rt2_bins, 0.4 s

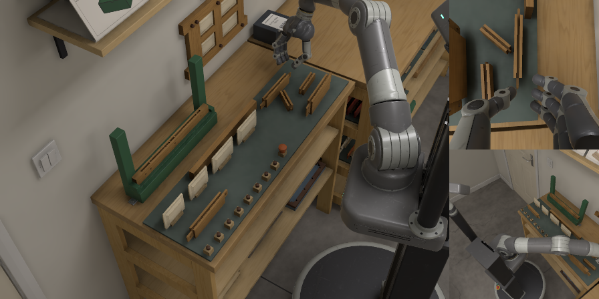R 477 -536 87, 19 30 -93, 94 -32 9, 28, tips 0 -27 176, 30 24 178, 0 25 178, -30 25 178. Base. Camera 113 1133 1505, 24 -62 -75, -95 -31 -5

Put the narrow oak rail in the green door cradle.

0 128 140 134 128 128 128 207 128 128 128 128 128 128 128 128 128 128 128 128 128 128 128
